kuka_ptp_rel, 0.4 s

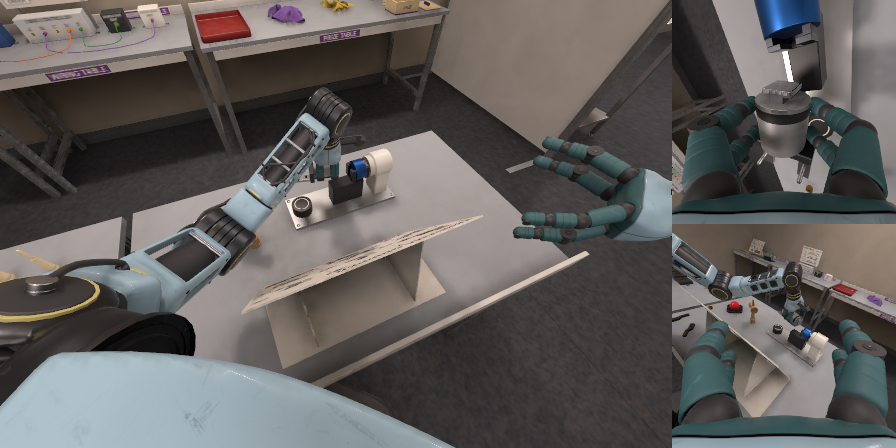R joints 20 44 0 113 116 -73 30, 457 -149 1180, 17 96 -20, 97 -13 21, 112, tips 19 -66 131, 19 66 131, -19 66 131, -19 -66 131. L joints 43 16 -24 83 11 -102 46, 613 246 968, 34 21 -92, -80 -45 -40, 48, tips 19 31 130, 19 -33 131, -19 -33 131, -19 31 131. Torso joints 748. Base. Camera 124 26 1438, 55 21 -81, 36 -93 0

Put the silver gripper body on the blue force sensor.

R: PTP_REL {A1 -0.01, A2 0.02, A3 -0.01, A4 0.13, A5 -0.04, A6 0.06, A7 0.09}
L: PTP_REL {A1 3.99, A2 -5.03, A3 -1.15, A4 -6.74, A5 -4.18, A6 -1.19, A7 7.50}
L: GRIP(33.6)
